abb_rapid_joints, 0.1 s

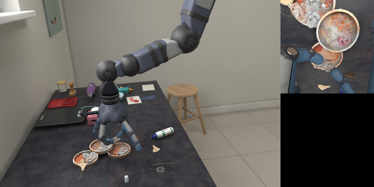R joints -52 14 67 2 -81 139, 232 294 797, 0 -1 -100, 2 -100 1, 24, tips 0 -21 132, 103 0 138, 0 19 132, -103 0 138. Torso joints 515. Base. Camera -320 795 1255, 60 -71 -36, -78 -63 -6
MoveAbsJ [-52.3,14.4,66.8,2.2,-81.4,138.8], vmax, fine, tool0;
g_MoveTo 23.9;
Set_thumb [0.0,-20.5,132.4];
Set_index [102.6,0.0,138.1];
Set_middle [0.1,19.4,132.2];
Set_ring [-102.8,0.0,137.7];
Set_torso [515.1];
Set_base [0.0,0.0,0.0];

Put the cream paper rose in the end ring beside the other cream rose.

MoveAbsJ [-52.0,14.3,67.0,1.4,-81.3,139.3], vmax, fine, tool0;
g_MoveTo 20.4;
Set_thumb [0.0,-19.1,132.0];
Set_index [102.7,0.0,138.0];
Set_middle [0.1,17.8,131.1];
Set_ring [-102.9,0.0,137.6];
